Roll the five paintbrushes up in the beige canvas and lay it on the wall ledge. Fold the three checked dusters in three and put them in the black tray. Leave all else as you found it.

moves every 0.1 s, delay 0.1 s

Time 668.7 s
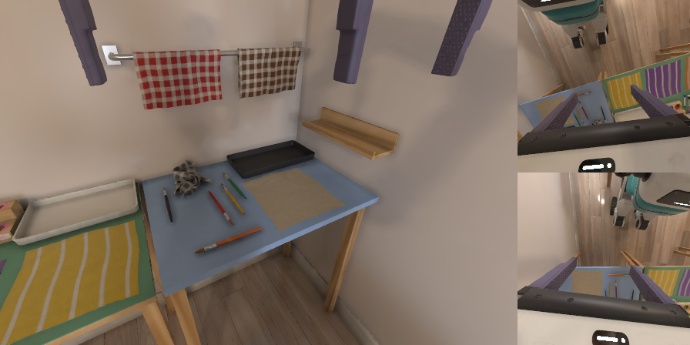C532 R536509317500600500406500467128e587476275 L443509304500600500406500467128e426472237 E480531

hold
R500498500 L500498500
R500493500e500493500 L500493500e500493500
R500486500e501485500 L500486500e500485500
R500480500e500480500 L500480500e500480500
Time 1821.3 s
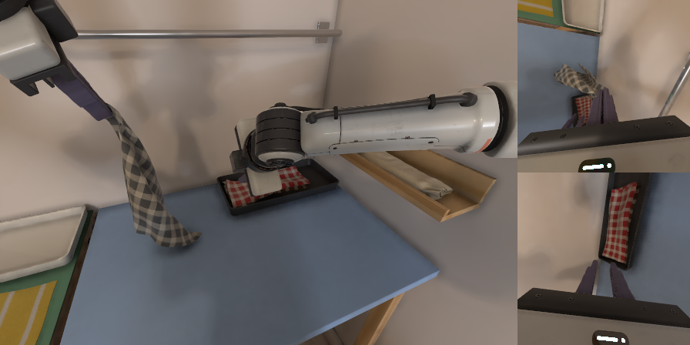C532 R491571367474564572524577441030e579515295 L439526342492578563448443563002e389518275 E500532

L503475497499507504500e506478494
L503476497499507504500e507479494
L503476497498506504500e509477493
L503476497498506504500e509477493
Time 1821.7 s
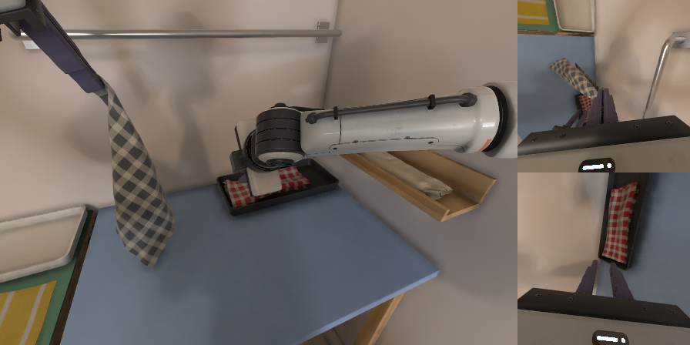C532 R491571367474564572524577441030e579515295 L440515340494579561458442570002e391508272 E500532

L503477498499506503500e509479493
L502481498499505503500e507482492
L501487499499504502500e506487494
L501492499e504491495
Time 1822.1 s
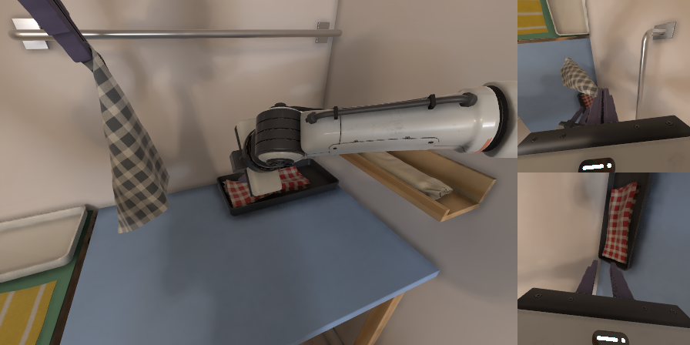C532 R491571367474564572524577441030e579515295 L441506339495581559467443575002e395499269 E500532

hold
L500499500
hold
hold
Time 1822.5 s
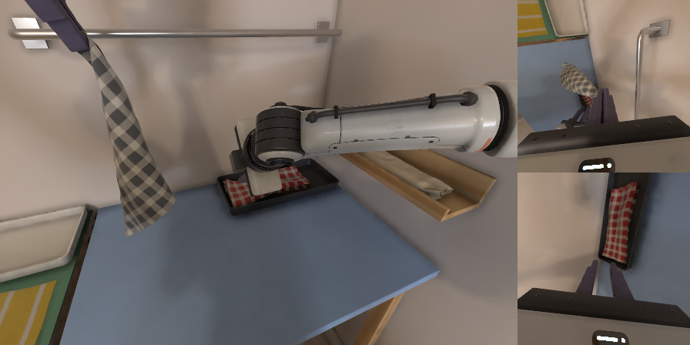C532 R491571367474564572524577441030e579514295 L442503339495581559469443576002e396496267 E500532

hold
hold
hold
hold
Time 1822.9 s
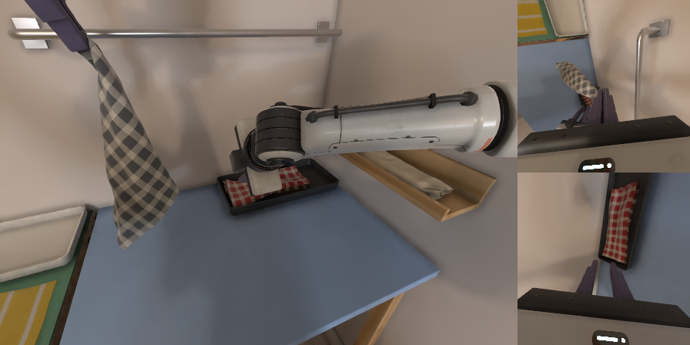C532 R491571367474564572524577441030e579514295 L442503339495581559469443576002e396497267 E500532

hold
hold
hold
hold
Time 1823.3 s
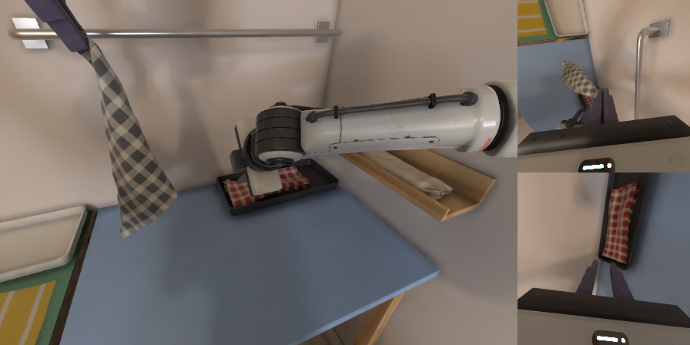C532 R491571367474564572524577441030e579514295 L442503339495581559469443576002e396497267 E500532

hold
hold
hold
hold
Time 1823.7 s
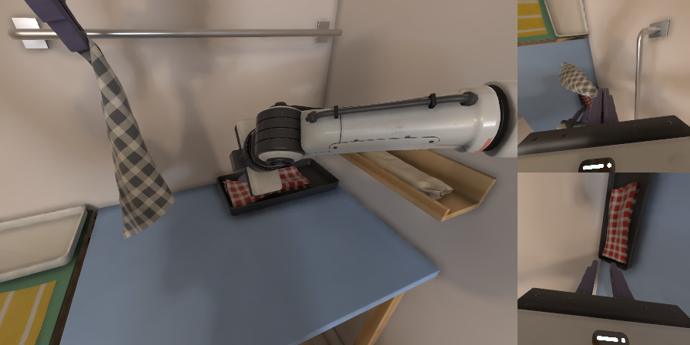C532 R491571367474564572524577441030e579514295 L442503339495581559469443576002e396497267 E500532

hold
hold
hold
hold
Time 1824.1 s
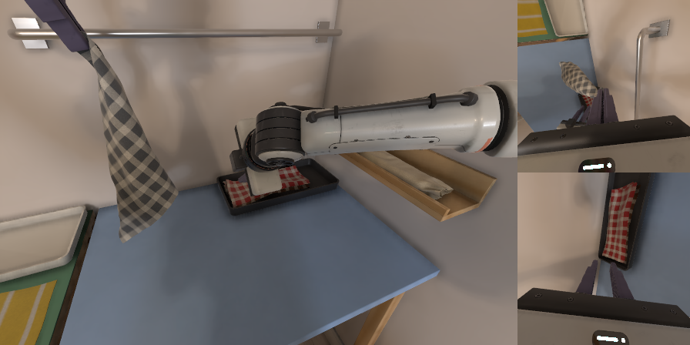C532 R491571367474564572524577441030e579514295 L442503339495581559469443576002e396497267 E500532

hold
hold
hold
hold
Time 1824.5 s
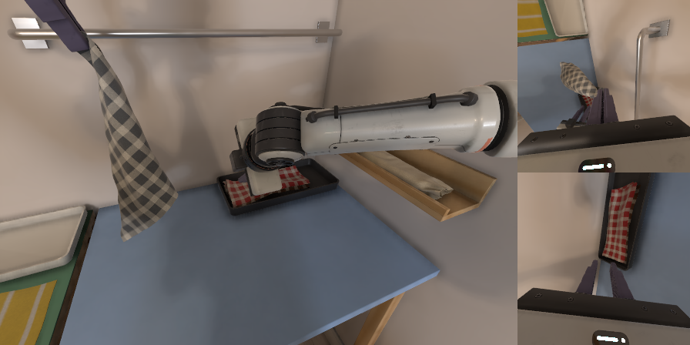C532 R491571367474564572524577441030e579514295 L442503339495581559469443576002e396497267 E500532

hold
hold
hold
hold
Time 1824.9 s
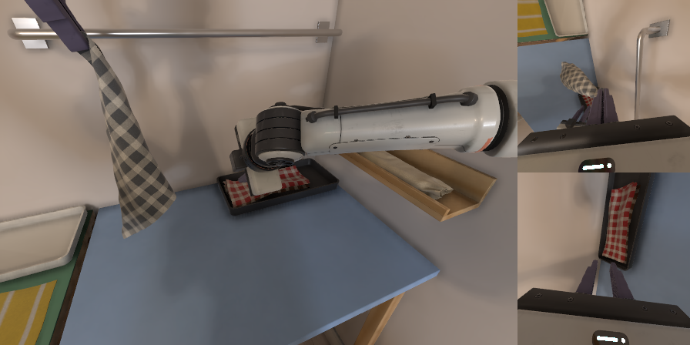C532 R491571367474564572524577441030e579514295 L442503339495581559469443576002e396497267 E500532

hold
hold
hold
hold
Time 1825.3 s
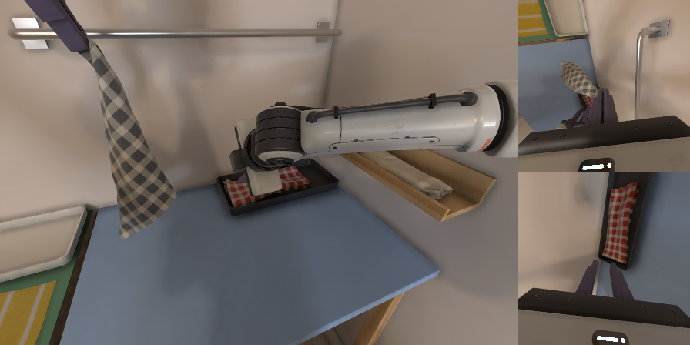C532 R491571367474564572524577441030e579514295 L442503339495581559469443576002e396497267 E500532

hold
hold
hold
hold
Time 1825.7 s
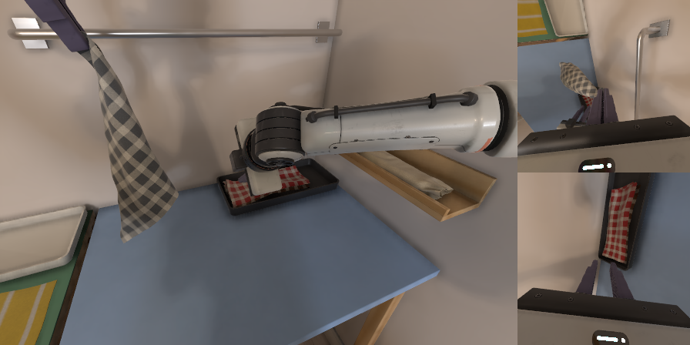C532 R491571367474564572524577441030e579514295 L442503339495581559469443576002e396497267 E500532

hold
hold
hold
hold
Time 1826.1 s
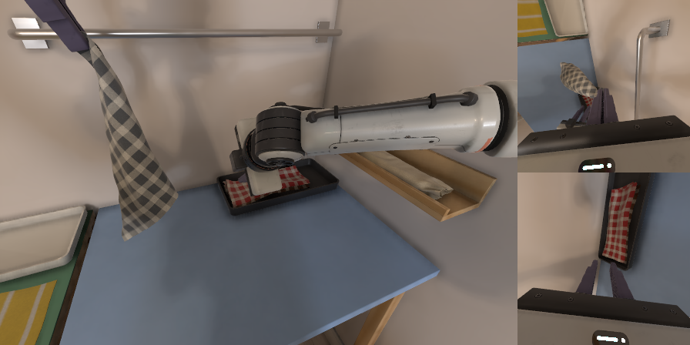C532 R491571367474564572524577441030e579514295 L442503339495581559469443576002e396497267 E500532

hold
hold
hold
hold
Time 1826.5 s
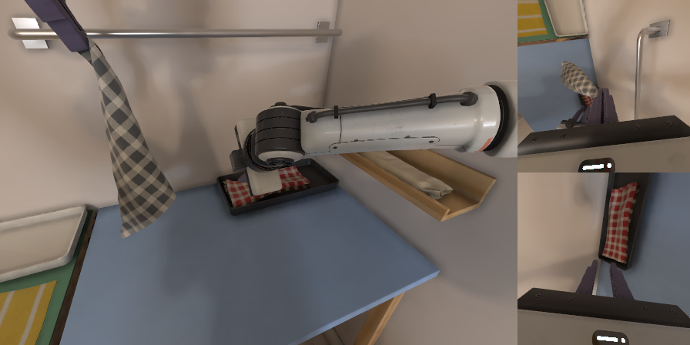C532 R491571367474564572524577441030e579514295 L442503339495581559469443576002e396497267 E500532

hold
hold
hold
hold
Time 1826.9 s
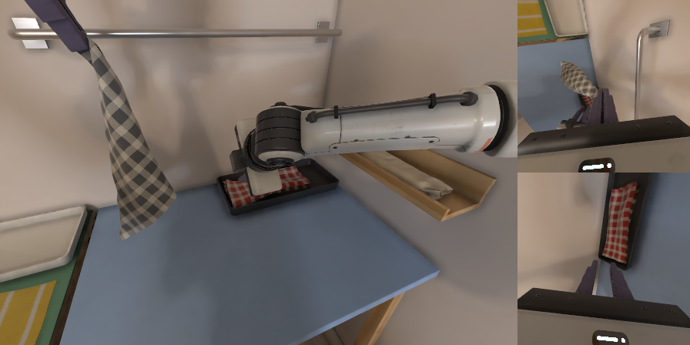C532 R491571367474564572524577441030e579514295 L442503339495581559469443576002e396497267 E500532

hold
hold
hold
hold
L501500500500502501500
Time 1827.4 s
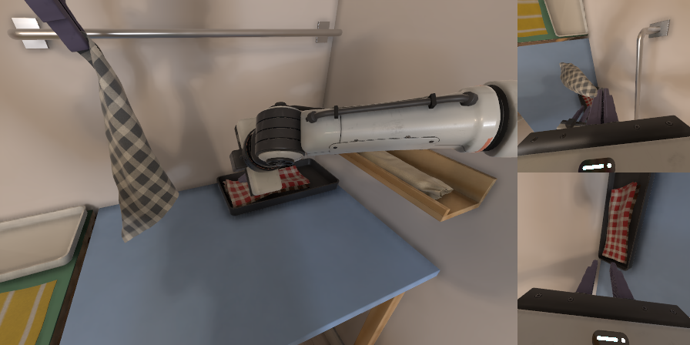C532 R491571367474564572524577441030e579514295 L442503339495581559469443576002e396497267 E500532

L501500499499504502500e499497496
L502501499499507503500e497496493
L503502498500510503500
L503504498500513504500
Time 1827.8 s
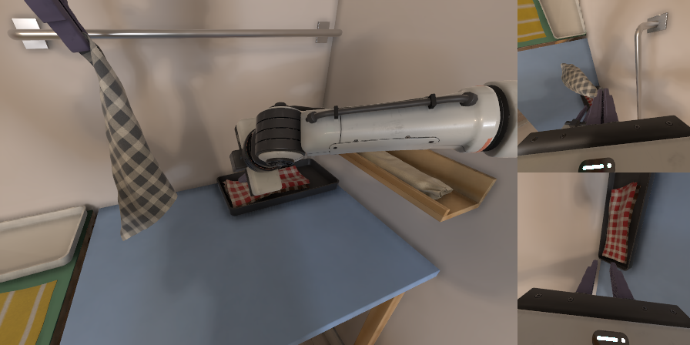C532 R491571367474564572524577441030e579515295 L442504339497581559477442578002e396496266 E500532

L503504498500514504500
L504503498499514504500
L504503497499515505500
L504503497500515505500
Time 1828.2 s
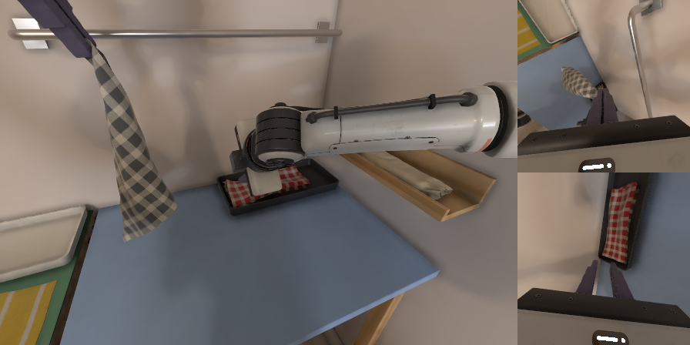C532 R491571367474564572524577441030e579515295 L444505338505581558498442582002e393498266 E500532

L504504498500514505500e496502498
L504503498499514505500
R500500500 L504503497499515505500
L503504498500515505500
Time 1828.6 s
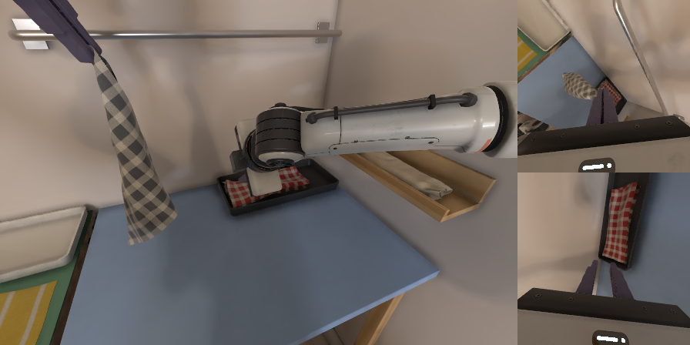C532 R492571367474564572524577441030e579515295 L446507337511582556521444580002e392499265 E500532

L504504498500514504500
L504503498499514505500
L504503498499515505500
L504503497500515505500
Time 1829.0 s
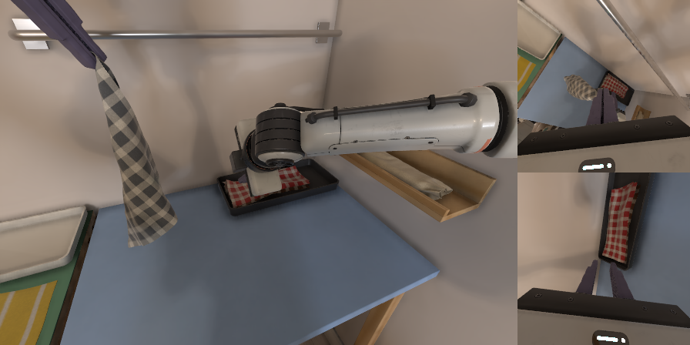C532 R491571367474564572524577441030e579515295 L447508336517584552542447573002e391501266 E500532

L503503498501514505500
L503502498502513506500
L503502498502513506500
L502501498503514506500e498501498
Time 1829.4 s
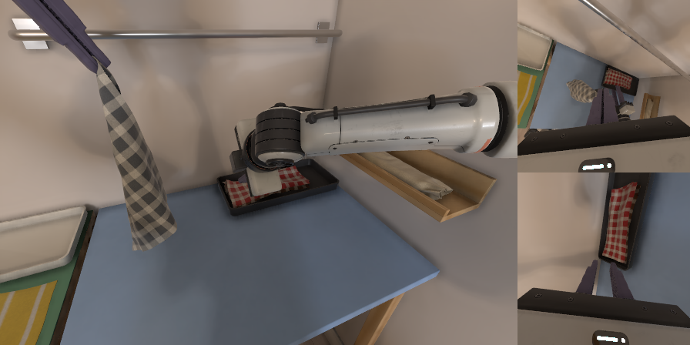C532 R491571367474564572524577441030e579515295 L449510335520585549561450561002e391503267 E500532

L501501499504514506500
L502501498504513506500
L502501498504513507500
L502501499504513507500
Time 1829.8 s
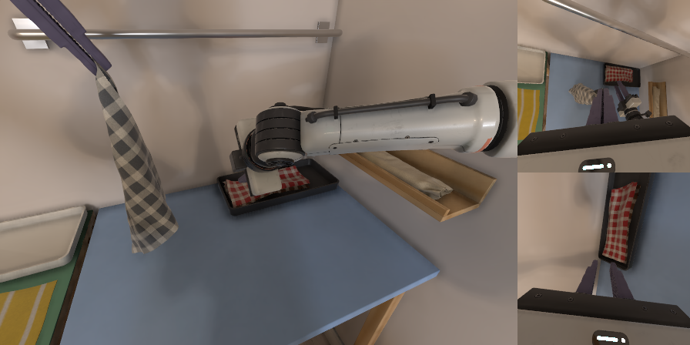C532 R491571367474564572524577441030e579515295 L450510334522584550577454544002e390504267 E500532

L502501499503513506500
L502501499503513506500
L501501498504513506500
L501501498504513506500
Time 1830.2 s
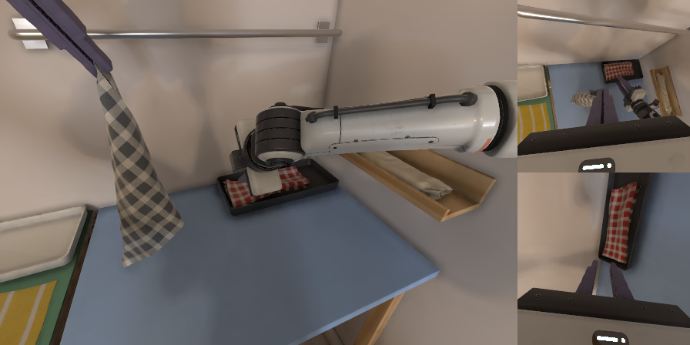C532 R491571367474564572524577441030e579515295 L451510333524584549588460525002e390505268 E500532

L502501498504514507500
L502501499504514507500e499500499
L502501499504513506500
L502501498504513506500
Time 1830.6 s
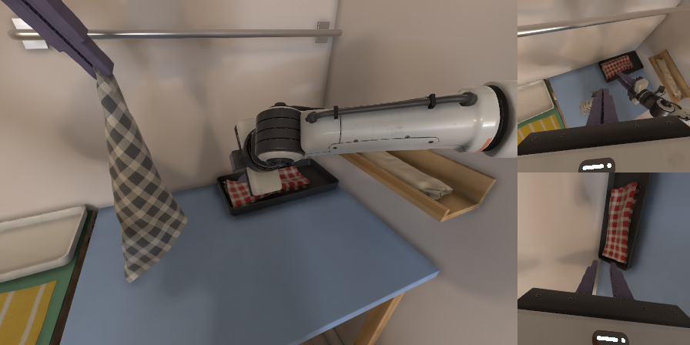C532 R491571367474564572524577441030e579515295 L451511333526583549595469503002e389506267 E500532

L502501498504513507500
L501501499503513507500
L502501499503513506500
L502501498504513506500
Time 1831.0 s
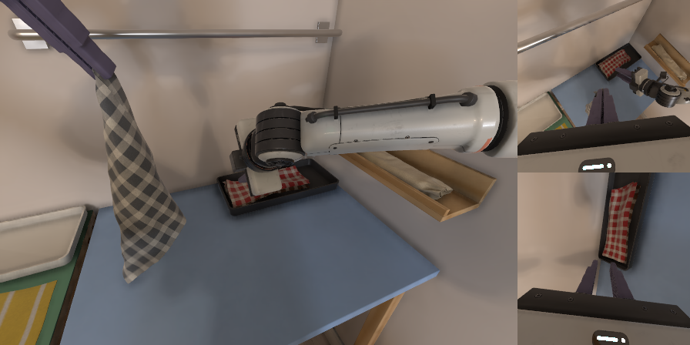C532 R491571367474564572524577441030e579515295 L452511332527583549596479482002e389507268 E500532

L502501498504513506500
L501501499503512506500
L501501499503510505500
L501500499502507503500
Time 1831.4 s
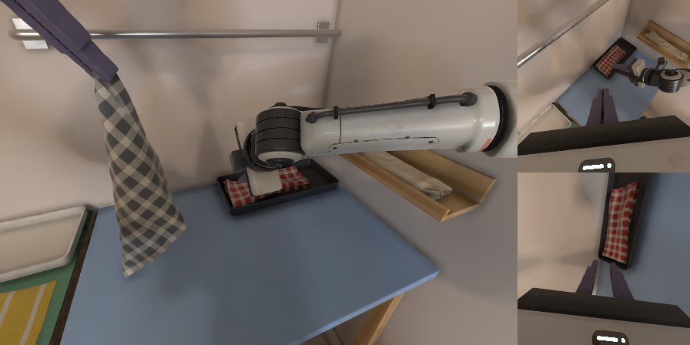C532 R491571367474564572524577441030e579515295 L453512332529583548592489464002e388508268 E500532

L501500499501505502500
Le500497498
L500500500
hold
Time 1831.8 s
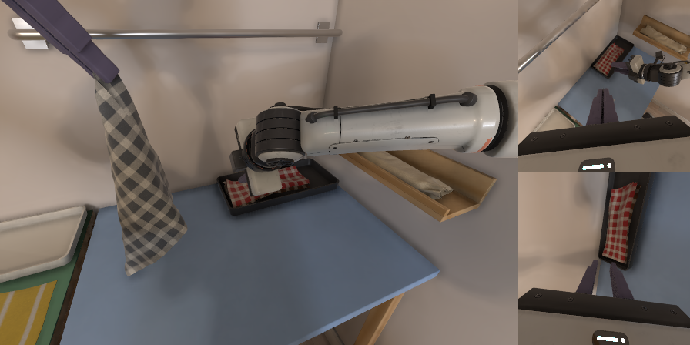C532 R491571367474564572524577441030e579515295 L453512331529583547590492458002e388508268 E500532

hold
hold
hold
hold
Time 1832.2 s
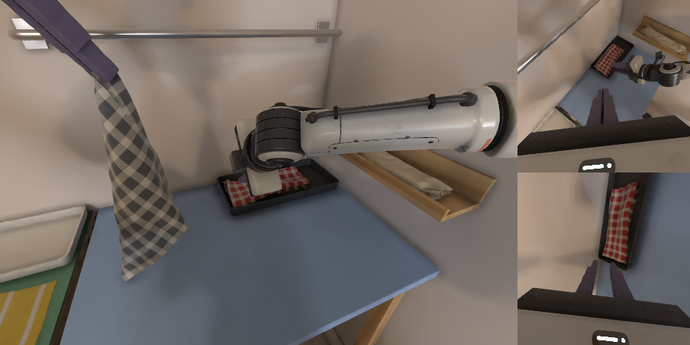C532 R491571367474564572524577441030e579515295 L453512331530583547590492458002e388508268 E500532

hold
hold
hold
hold
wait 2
